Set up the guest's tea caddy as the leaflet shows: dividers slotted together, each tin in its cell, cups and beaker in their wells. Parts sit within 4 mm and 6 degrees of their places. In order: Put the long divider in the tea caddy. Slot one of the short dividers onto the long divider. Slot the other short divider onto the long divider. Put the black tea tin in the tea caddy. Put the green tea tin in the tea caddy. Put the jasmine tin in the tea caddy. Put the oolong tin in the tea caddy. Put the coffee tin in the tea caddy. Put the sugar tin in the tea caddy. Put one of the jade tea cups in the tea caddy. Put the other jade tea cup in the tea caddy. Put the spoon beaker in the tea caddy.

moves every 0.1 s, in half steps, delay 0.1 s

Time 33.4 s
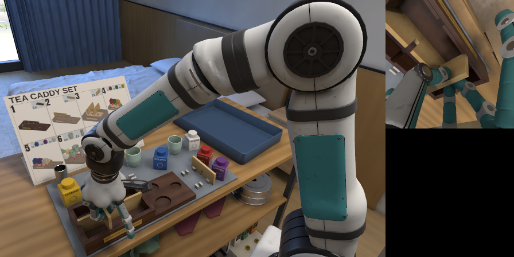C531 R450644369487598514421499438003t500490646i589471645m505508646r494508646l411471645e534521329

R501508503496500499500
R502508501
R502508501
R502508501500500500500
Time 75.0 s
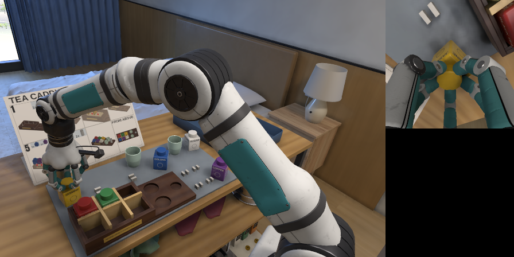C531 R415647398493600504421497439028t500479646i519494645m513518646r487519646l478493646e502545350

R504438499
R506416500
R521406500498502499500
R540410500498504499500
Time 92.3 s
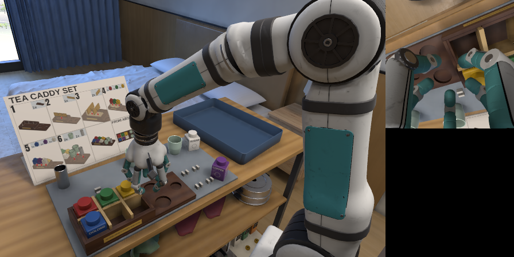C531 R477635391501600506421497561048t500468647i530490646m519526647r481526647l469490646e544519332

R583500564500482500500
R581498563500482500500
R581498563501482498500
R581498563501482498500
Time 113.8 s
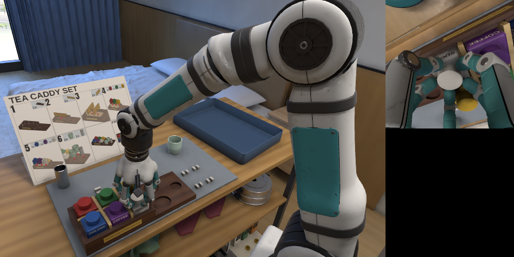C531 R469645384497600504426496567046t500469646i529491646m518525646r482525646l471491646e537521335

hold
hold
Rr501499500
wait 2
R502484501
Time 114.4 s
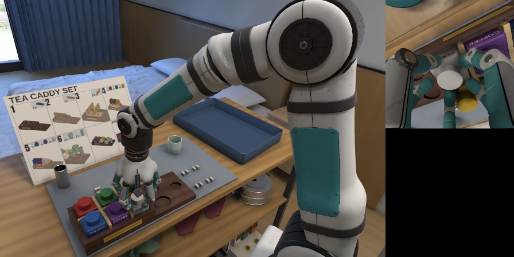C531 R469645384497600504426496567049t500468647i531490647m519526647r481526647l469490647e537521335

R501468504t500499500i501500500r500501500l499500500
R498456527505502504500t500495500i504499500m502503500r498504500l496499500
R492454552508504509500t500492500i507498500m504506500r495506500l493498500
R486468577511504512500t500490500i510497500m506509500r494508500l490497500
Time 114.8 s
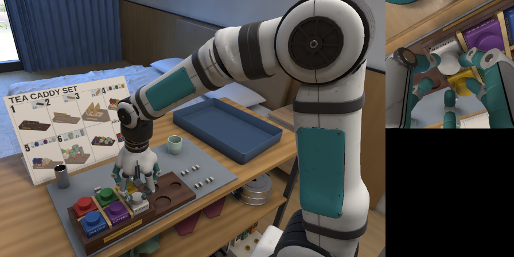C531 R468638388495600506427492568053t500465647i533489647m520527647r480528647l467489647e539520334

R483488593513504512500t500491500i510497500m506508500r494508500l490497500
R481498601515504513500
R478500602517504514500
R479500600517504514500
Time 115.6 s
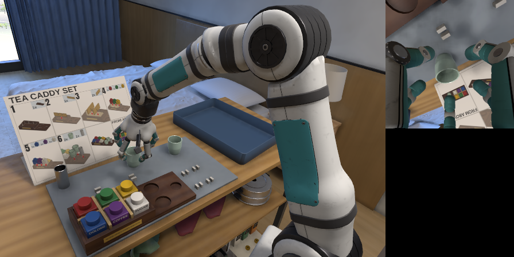C531 R458635431477594527435465568075t500455647i544486647m526536647r473537647l456486647e533526347

R483514581515504513500
R491524549
R496526520505500504500
R501516504
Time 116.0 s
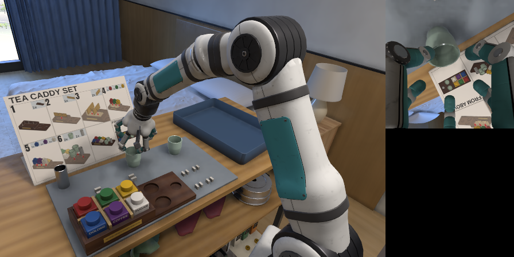C531 R455639446472590534439456566075t500455647i544486647m526536647r473537647l456486647e529531356

hold
hold
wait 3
R501500498
hold
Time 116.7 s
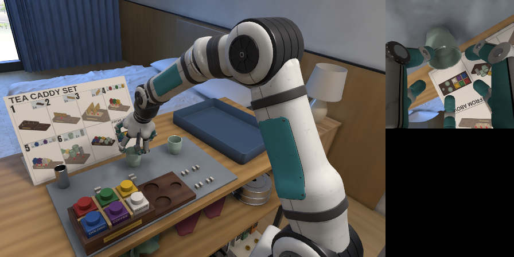C531 R455640446471589535439454565075t500455647i544486647m526536647r473537647l456486647e528531357

hold
hold
R503512499
R500528500
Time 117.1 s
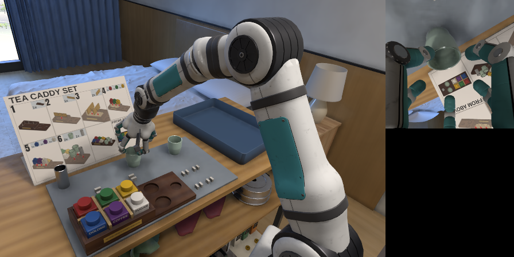C531 R454641446471589535439454565075t500455647i544486647m526536647r473537647l456486647e528531357

R500546500
R503554499
R503546499
R503528499
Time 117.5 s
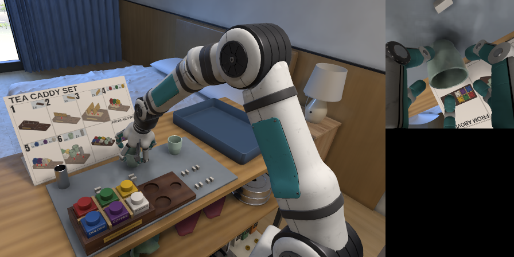C531 R454652446471589535439455565075t500455647i544486647m526536647r473537647l456486647e524535361

R503512499
hold
R502498501498502499500
Rt500503500i498501500m498498500r501498500l502501500
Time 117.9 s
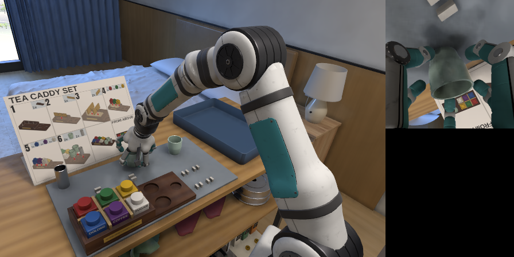C531 R454654446471589535439455565075t500455647i544486647m527536647r473537647l456486647e524536362

R503498499500500500500t500507500i495502500m496495500r503495500l506502500
R503498499t500510500i492503500m494492500r505493500l509503500
Rt500511500i490503500m494491500r507491500l511503500
Rt500507500i489503500m497495500r507492500l510503500
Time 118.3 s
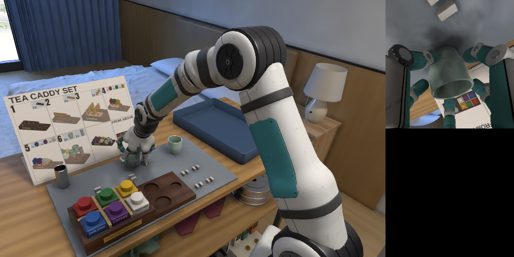C531 R454654446472589535440455566061t500462647i538488647m522531647r477532647l462488647e524536362

Rt500501499i495501500m500499499r500500499l506502500
Rt500503499i499500500m498497499r502497499l502501500
Rt500516494i484505493m487483492r512484492l516505493
Rt500527488i470510484m479472483r521471483l530510483
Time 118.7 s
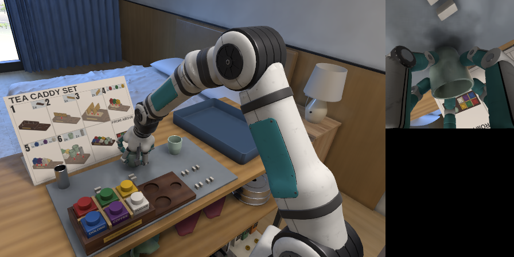C531 R454654446472589535440455566059t500463648i534489647m522530647r478531647l467490648e524536362

Rt500535482i460513474m473464473r526463473l540513473
Rt500533482i462512476m475466475r525465475l538512475
Rt500532483i463511477m475468476r524467476
Rt500531484i464511478m476468478r523467478l537511477
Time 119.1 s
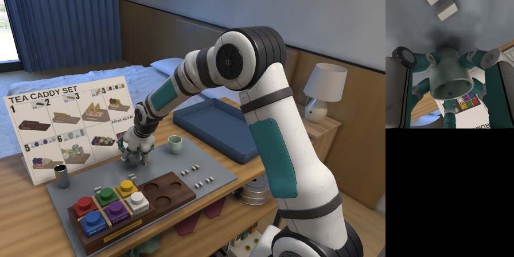C531 R454654446472589535440455566054t500465647i532490646m521528646r479529646l469490646e524536362

Rm476469478
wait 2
R503484499
R504470495500498500500t500530484i465510478r523468478l536511477
R516458476500490500500
R531454453498482499500
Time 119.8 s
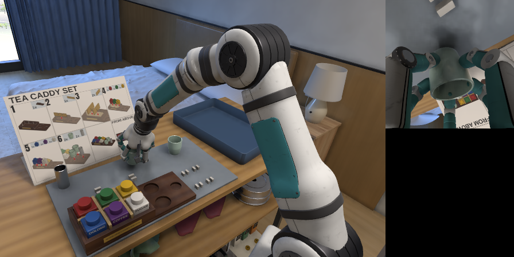C531 R455650445471589534438455565054t500465647i532490646m521528646r479529646l469490646e525535360

R544468432499474497500
R552488420499468497500t500531484i464510478m475469478l537511477
R554498414497464497500
R554498414497464497500m475469477r524467477l538511476
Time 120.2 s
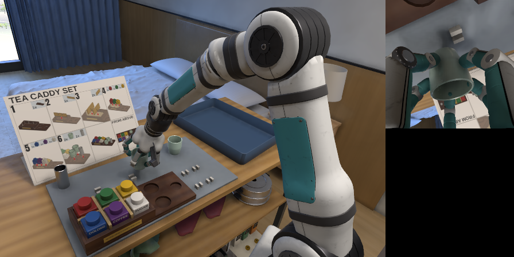C531 R466645427465590526424457548054t500465647i531490646m521528646r479529646l469490646e536525348

R553498418497466497500
R549500425497470497500
R533510449497480497500
R517516474499490497500
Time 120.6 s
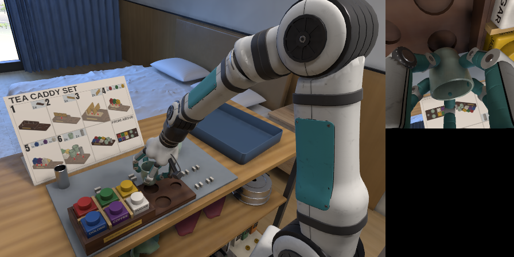C531 R475645412463591517415459533054t500465647i531490646m521528646r479529646l469490646e543521341

R507512492
hold
Rm475469478r523468478l537511476
hold
hold
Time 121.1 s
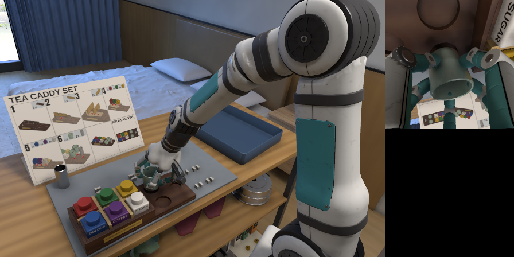C531 R476648410463592516414460531054t500465647i531490646m520528646r479529646l469490646e543521340

R503500499500498500500
R503502499499498497500
R503506499
R500506500
R500508500
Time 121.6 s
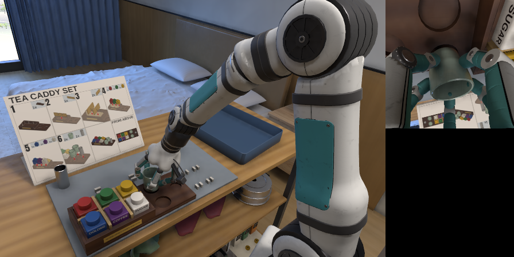C531 R476649410464592515413461530054t500465647i531490646m520528646r479529646l469490646e542521341

R502508501
R503508499
R503506499
R503504499
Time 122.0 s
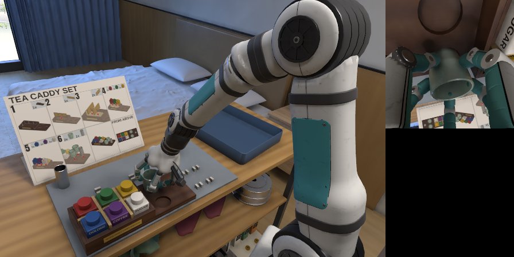C531 R476651410464592515413461530054t500465647i531490646m520528646r479529646l469490646e541522343

R503504499i464509478m475470478
hold
hold
Rt500524489i471507485m480476486r519475485l530509484
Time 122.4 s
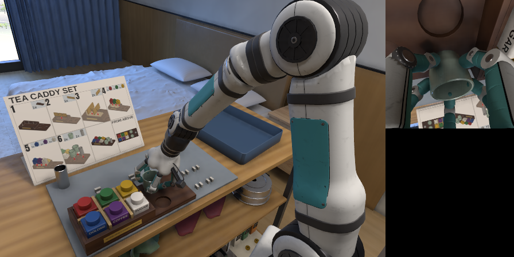C531 R476652410464592515413461530055t500465647i532490646m521528647r479529646l468490646e541522343

Rt500508497i489503496m493491497r507491497l511503496
Rt500499500i500500501m500500501r500500501l500500501
Ri501500500m500501500r499500500l499500500
hold
Rt500500499i500500499m500500499r500500499l500500499
Rt500497499i502499499m501501499r499501499l498499499
Rt500493500i507497500m504505500r497505500l493497500
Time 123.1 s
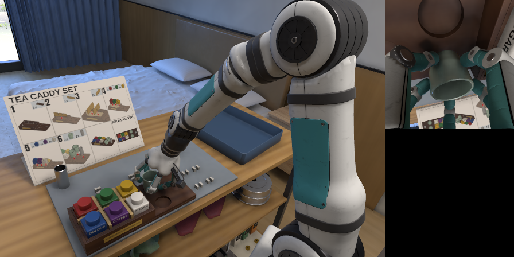C531 R476652410464592515413461530060t500462647i534490646m522530647r477531647l466489646e541522343

Rt500490500i511495500m506509500r494509500l489496500
Rt500494500i508497501m504506500r496506500l491497500
Rr498503500l496499500
hold
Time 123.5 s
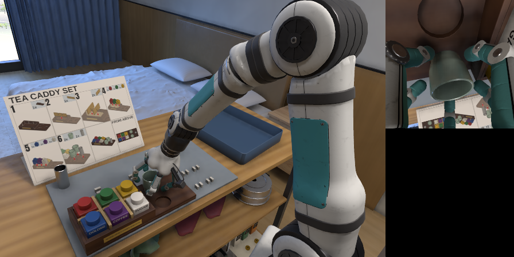C531 R476652410464592515413461530076t500454647i543486646m527537647r472538647l457486646e541522343

Rr501499500
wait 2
R502484501
R502466501
R504442508
R509428524502500501500
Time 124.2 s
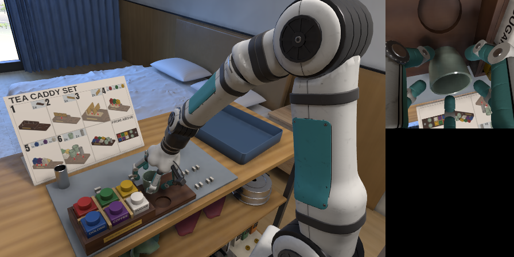C531 R476649410464592515413461530075t500454647i543486647m527537647r473537647l457486646e543521341

R518448556504500499500
R526480586506502500500
R527498601506502500500
R529500601506502500500
